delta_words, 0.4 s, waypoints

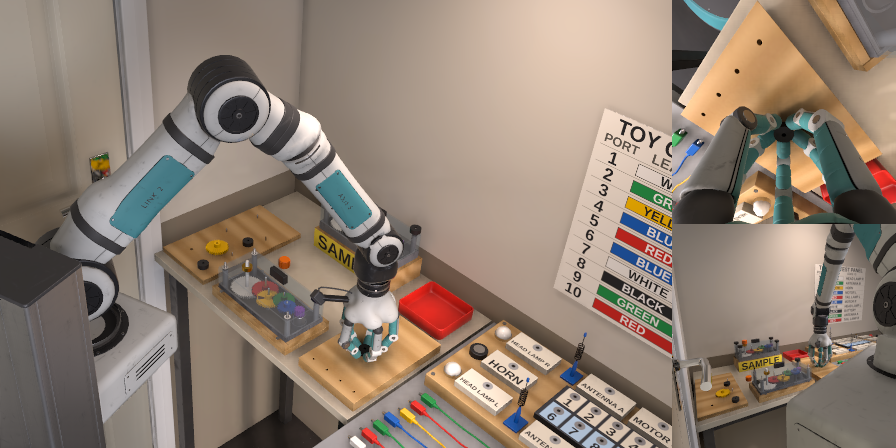R 131 1092 1145, -1 100 -1, 82 1 57, 20, tips 0 -19 146, 17 -5 146, 11 14 146, -11 14 146, -16 -6 146. Base. Camera 1928, 4 58 82, 100 -7 0

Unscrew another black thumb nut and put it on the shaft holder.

R right 0 open 3t500499500i502499500m501501500r499501500l498499500
